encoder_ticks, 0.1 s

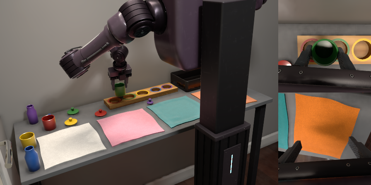R joints 19 106 -44 139 -60 -6 116, 260 -342 154, 0 5 -100, 22 -97 -5, 110. L joints 44 41 -59 104 -76 -46 127, 492 145 95, 35 -4 -94, -10 -99 0, 57. Torso joints 800. Base. Camera -757 625 646, 83 -39 -41, -45 -89 -7
2266,3256,1544,3633,1362,1985,3364,110,2554,2516,1376,3227,1179,1522,3487,57,800,0,0,2048

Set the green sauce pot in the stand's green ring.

2265,3254,1543,3632,1364,1982,3363,110,2595,2478,1312,3213,1185,1520,3522,53,801,0,0,2048
